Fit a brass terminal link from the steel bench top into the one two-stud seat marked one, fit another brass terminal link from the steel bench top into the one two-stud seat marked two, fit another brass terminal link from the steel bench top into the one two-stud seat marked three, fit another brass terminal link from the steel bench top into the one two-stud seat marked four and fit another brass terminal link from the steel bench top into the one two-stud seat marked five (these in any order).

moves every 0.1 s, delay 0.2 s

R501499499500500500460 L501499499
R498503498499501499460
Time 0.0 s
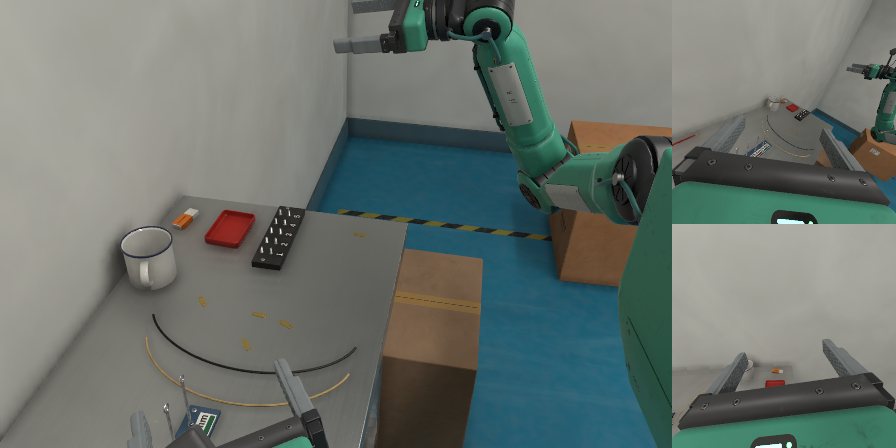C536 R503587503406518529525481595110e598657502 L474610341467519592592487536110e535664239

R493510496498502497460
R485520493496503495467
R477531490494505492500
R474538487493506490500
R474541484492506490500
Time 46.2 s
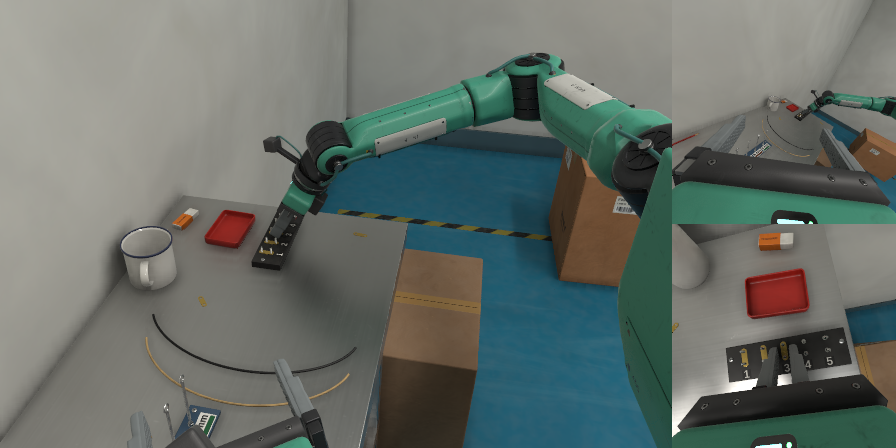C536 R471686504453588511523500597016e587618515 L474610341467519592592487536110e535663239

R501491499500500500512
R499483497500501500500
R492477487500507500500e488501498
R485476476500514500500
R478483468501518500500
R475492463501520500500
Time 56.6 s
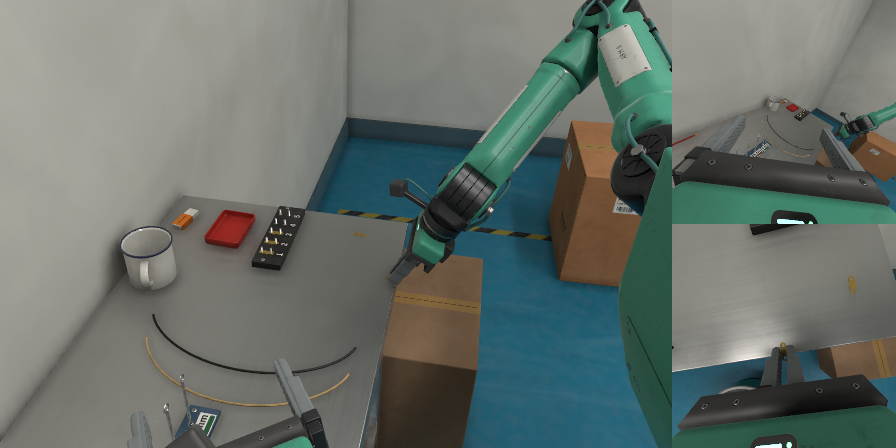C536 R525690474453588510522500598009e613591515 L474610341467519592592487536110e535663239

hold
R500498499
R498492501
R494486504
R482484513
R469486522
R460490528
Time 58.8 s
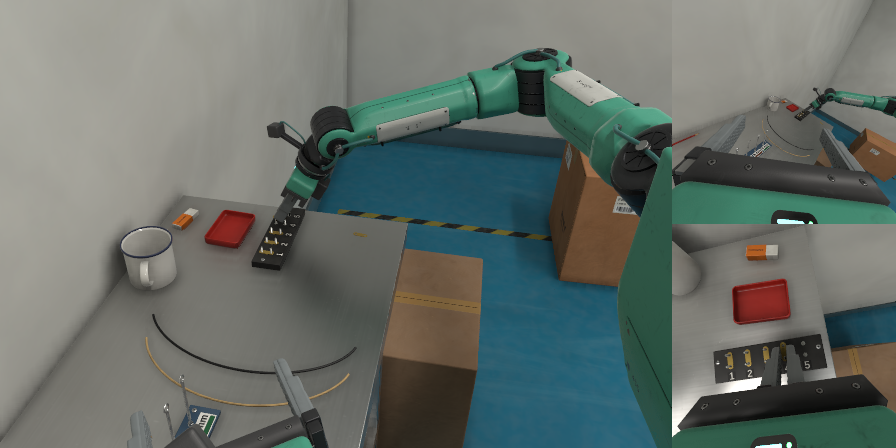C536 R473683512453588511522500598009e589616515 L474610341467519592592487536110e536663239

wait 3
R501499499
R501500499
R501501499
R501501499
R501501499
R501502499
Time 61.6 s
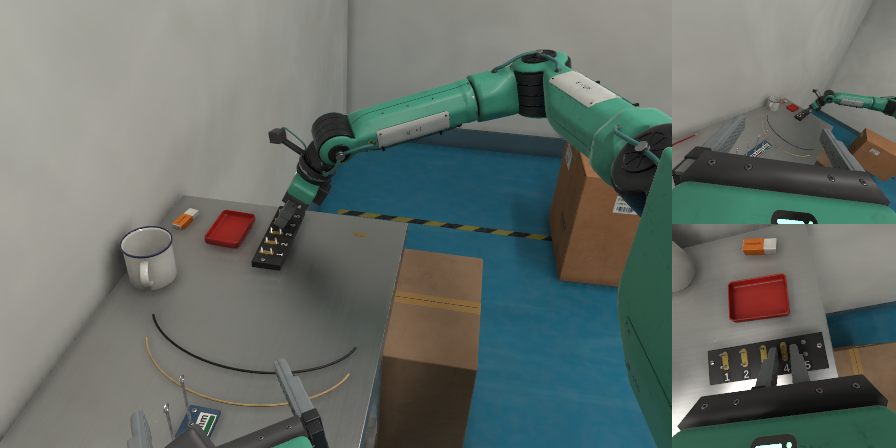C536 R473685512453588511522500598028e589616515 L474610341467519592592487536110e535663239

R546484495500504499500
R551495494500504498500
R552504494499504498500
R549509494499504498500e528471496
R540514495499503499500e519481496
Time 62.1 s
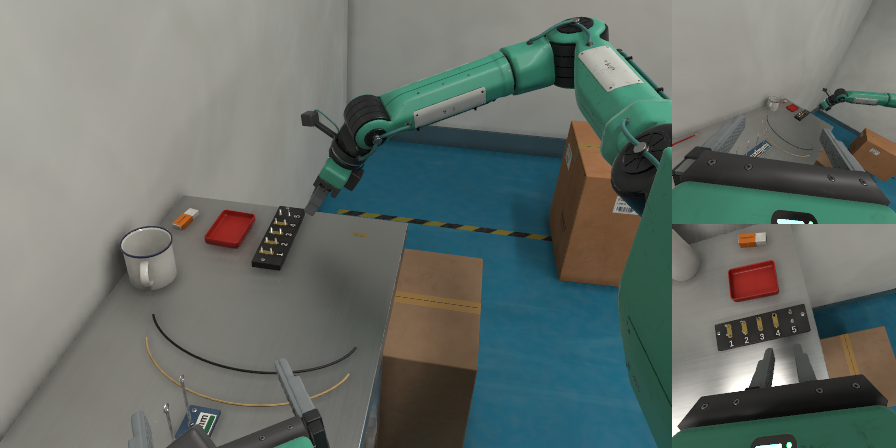C536 R491676510455588514528499596029e604601517 L474610341467519592592487536110e536663239

R529517496499502499500
R518514497
R510511498
R504505499
R502501499
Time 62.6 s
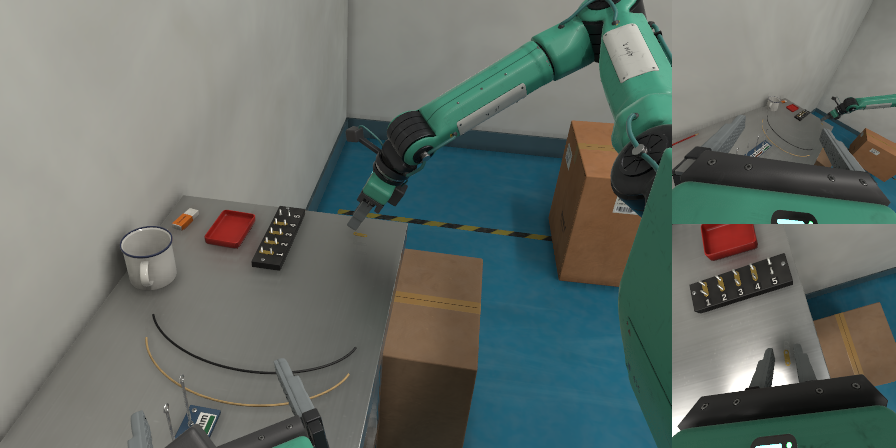C536 R509684508457589514532500595029e613591515 L474610341467519592592487536110e535663239

R501499499
hold
hold
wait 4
R500502499500500500492
R499506499
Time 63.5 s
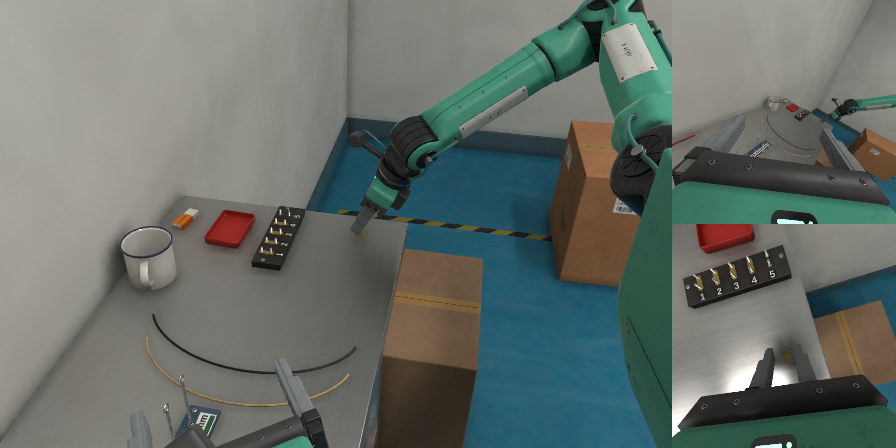C536 R510685508457589514532500595029e613591515 L474610341467519592592487536110e535663239

R499507499
R500506500
R501505499
R501504499
hold
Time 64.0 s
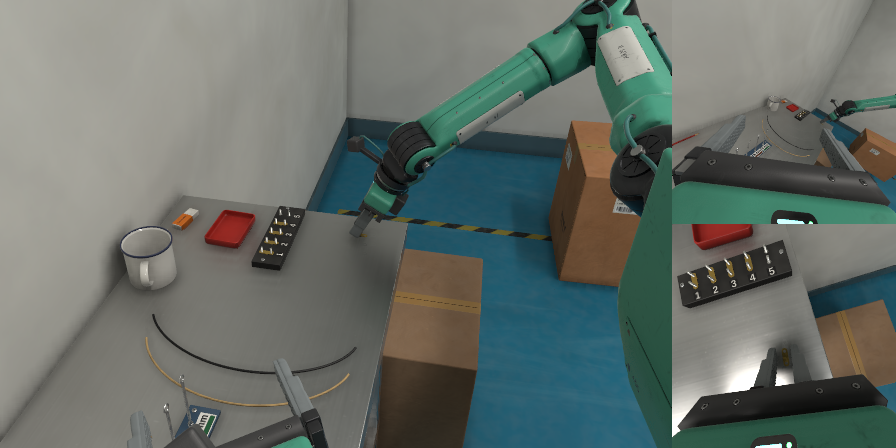C536 R509688508457589514532500595021e612592515 L474610341467519592592487536110e535663239

hold
R501501499500500500487
hold
hold
R501501499500500500497
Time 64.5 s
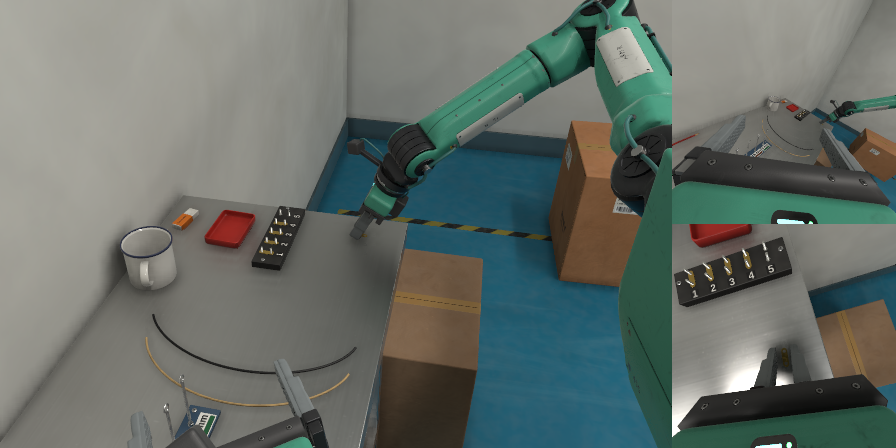C536 R510689508457589515532500595010e612593515 L474610341467519592592487536110e535663239

hold
hold
R506501498
R512501496500498501500
R522502494500496501500
R530501493501496501500
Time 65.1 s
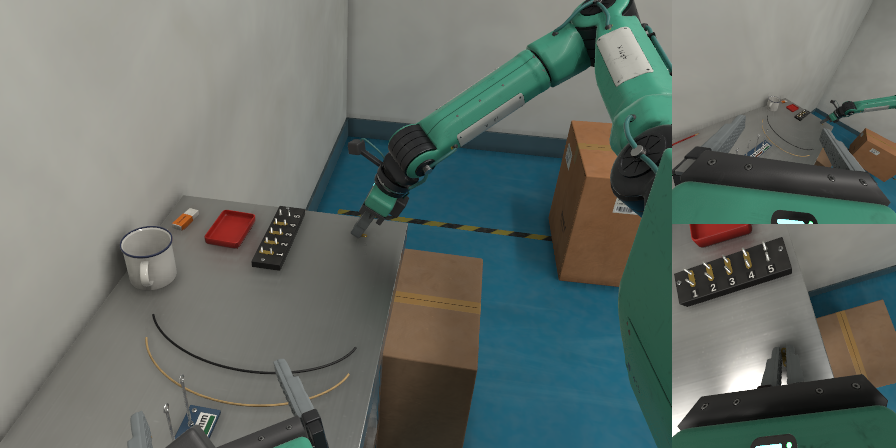C536 R510689508457589515532500595008e612592515 L474610341467519592592487536110e535663239

R532501492500495501500
R529501493500495502500
R524501494500497501500
R520501494500498501500
R514501496
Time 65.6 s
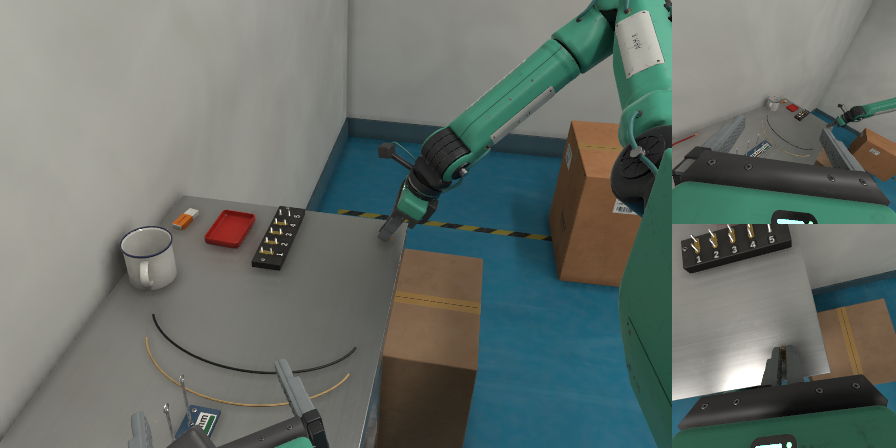C536 R525689504453587512524500597008e621581512 L474610341467519592592487536110e535663239

R510501498
hold
hold
R501501499
hold
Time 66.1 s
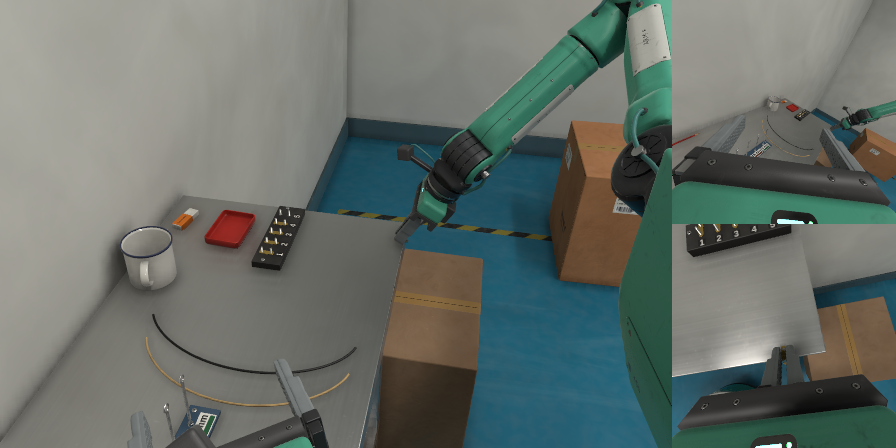C536 R530689503452587511523500597008e624579511 L474610341467519592592487536110e535663239

hold
hold
R501500500
hold
hold
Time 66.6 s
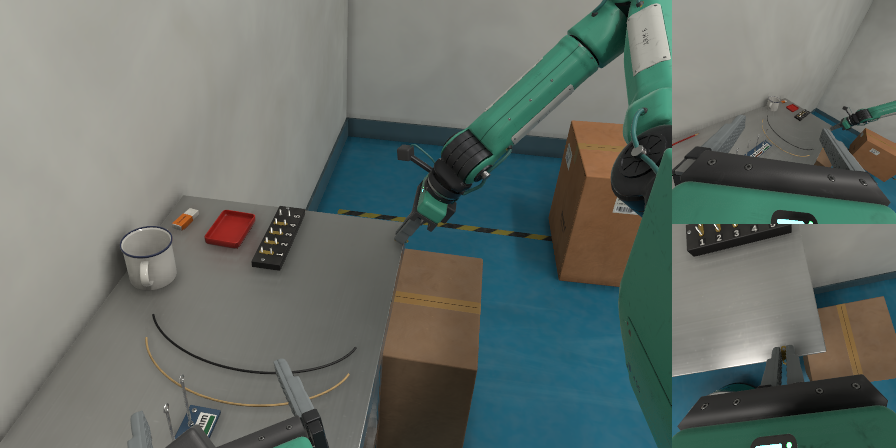C536 R530689503452587511522500597008e624579511 L474610341467519592592487536110e535663239

R501500499
hold
R501500499500500500506
hold
hold
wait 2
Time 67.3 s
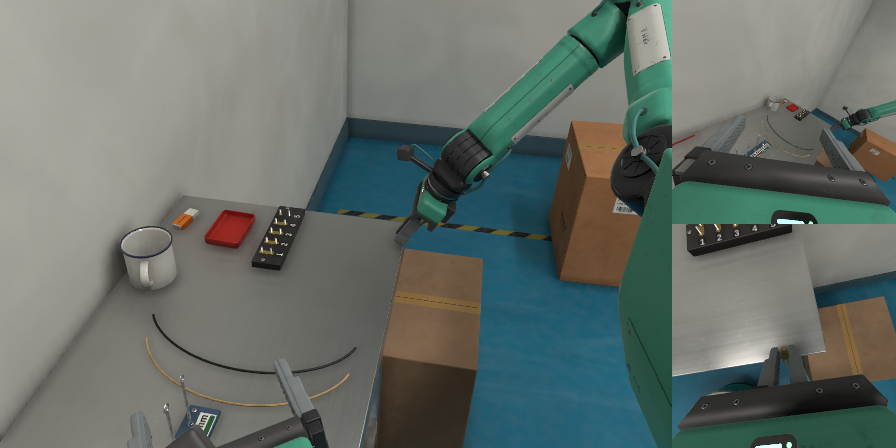C536 R530689503452587511522500597014e624579511 L474610341467519592592487536110e535663239

R504499499
R506499499
R505500499
R503500499
hold
R501500499
R501499499500500500493
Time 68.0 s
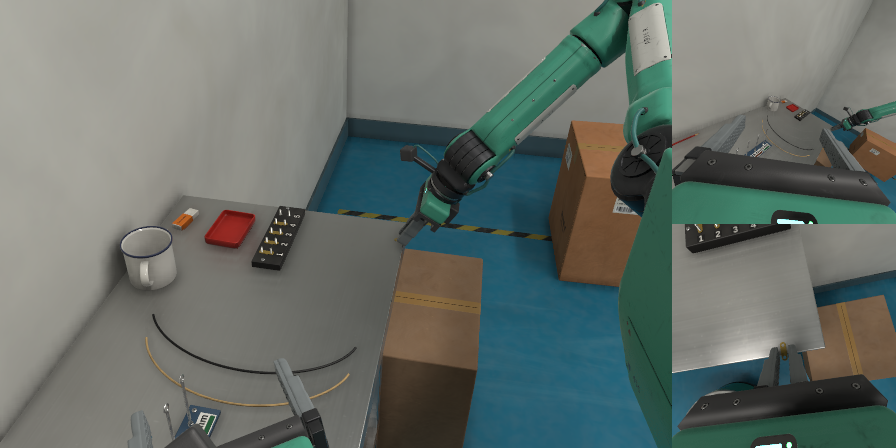C536 R531690503452587511522500597014e624578510 L474610341467519592592487536110e535663239

hold
hold
hold
R501499499500500500497
R501499499500500500504
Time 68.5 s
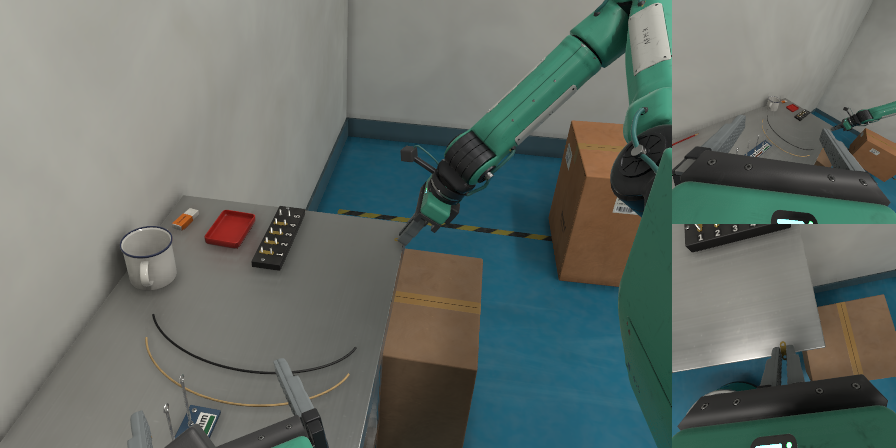C536 R532690502452587511522500597009e624578510 L474610341467519592592487536110e535663239

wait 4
R497491501
R490484503
R474483507
R458486511
R450490513
R449492514
